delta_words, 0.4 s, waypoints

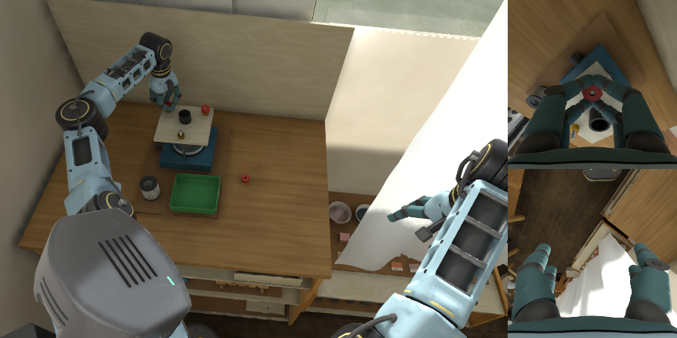R 341 577 251, 0 100 0, -51 0 86, 112, tips 19 -66 131, 19 66 131, -19 66 131, -19 -66 131. L -238 849 830, 0 100 0, 70 0 71, 0, tips 19 6 129, 19 -5 131, -19 -6 131, -19 4 130. Base. Camera 1052, 4 82 57, 100 -5 0

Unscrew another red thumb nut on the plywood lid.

R right 1 away 1 tipaway 0 L up 1 cw 19 open 16t500511500i500488499m500490500r500513500 B500500500
